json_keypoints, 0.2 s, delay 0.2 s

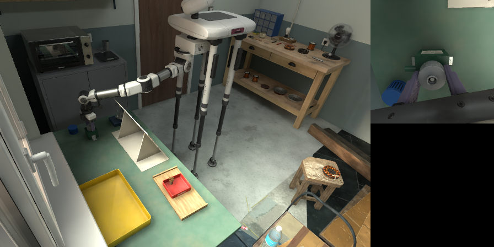R 922 -82 76, -1 0 -100, -16 99 0, 46. Base. Camera 1294 1166 1039, -56 -57 -59, -75 65 9
{"arm": {"points": [922.7, -81.7, 196.2, 927.1, -114.5, 76.3, 916.7, -49.6, 76.2]}, "base": [0.0, 0.0, 0.000]}

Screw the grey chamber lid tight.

{"arm": {"points": [922.7, -81.8, 196.2, 928.1, -121.4, 76.3, 915.6, -42.7, 76.2]}, "base": [-0.1, 0.1, 0.000]}
